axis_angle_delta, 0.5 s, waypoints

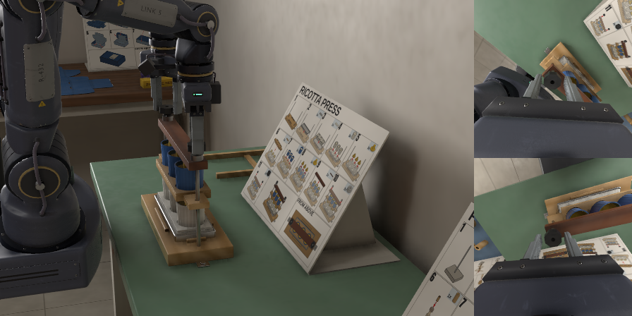R 349 -201 235, 0 0 -100, 16 99 0, 45. L 350 79 234, 0 0 -100, 64 -77 0, 45. Base. Camera 61 -1455 645, 26 91 -32, 96 -28 0

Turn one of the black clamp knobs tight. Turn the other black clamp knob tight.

right position: 0.0 0.0 -0.1; rotation: 0.24 0.04 -0.97 0.1; gripper: 2.1
left position: 0.0 -0.1 0.0; gripper: 2.1
base: 0.0 0.0 0.0
